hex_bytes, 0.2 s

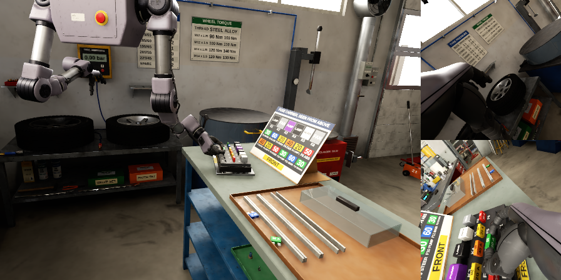R 93 433 1243, 89 44 11, -4 32 -95, 14, tips 14 26 108, 22 64 110, 5 45 62, -12 43 55, -28 41 51. L -627 198 1539, 0 88 48, -25 46 -85, 96, tips 15 12 123, 26 -105 124, 5 -106 125, -16 -106 122, -40 -102 103. Base. Camera 508, 2 29 96, 100 -5 0

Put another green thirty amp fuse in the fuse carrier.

7CB8148197FF7F57F3FFF800800800800800800800800800800800800800800800800800800800800800000800800800800800800800800800800800800800800800800800800
